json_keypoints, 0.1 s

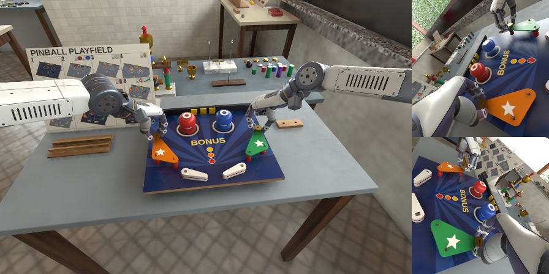R 610 -242 892, -2 1 -100, 61 79 0, 17, tips 16 30 124, 24 61 125, 7 62 125, -10 42 56, -22 41 51. L 609 89 895, 0 0 -100, -73 68 0, 17, tips 14 -32 124, 24 -64 125, 5 -63 125, -10 -43 56, -22 -42 51. Base. Head -7 44. Camera 132 -10 1330, 72 -9 -69, -12 -99 0
{"right": {"points": [612.6, -243.4, 1012.4, 598.5, -256.6, 892.5, 621.0, -227.1, 892.4], "thumb": [15.7, 29.8, 124.2], "index": [23.7, 61.5, 125.0], "middle": [6.7, 62.3, 124.8], "ring": [-10.1, 42.4, 56.0], "little": [-21.7, 41.5, 50.9]}, "left": {"points": [609.2, 89.6, 1014.8, 595.7, 101.9, 894.8, 622.5, 77.0, 894.8], "thumb": [14.4, -31.7, 124.1], "index": [23.7, -63.9, 125.2], "middle": [5.4, -62.6, 124.8], "ring": [-9.8, -43.2, 55.6], "little": [-22.1, -41.8, 50.7]}, "base": [0.0, 0.0, 0.000], "head": [-0.123, 0.764]}

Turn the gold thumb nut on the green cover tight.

{"right": {"points": [612.2, -244.1, 1012.4, 600.8, -249.3, 892.5, 618.4, -236.2, 892.3], "thumb": [17.8, 49.0, 118.2], "index": [22.3, 53.0, 122.1], "middle": [6.0, 53.0, 121.3], "ring": [-10.4, 42.3, 56.1], "little": [-21.2, 41.2, 51.1]}, "left": {"points": [608.5, 88.1, 1014.8, 603.3, 97.1, 894.8, 614.7, 78.6, 894.9], "thumb": [15.4, -45.6, 120.1], "index": [22.8, -56.9, 123.2], "middle": [6.0, -56.1, 122.8], "ring": [-9.9, -42.8, 55.8], "little": [-21.5, -41.0, 51.4]}, "head": [-0.125, 0.763]}
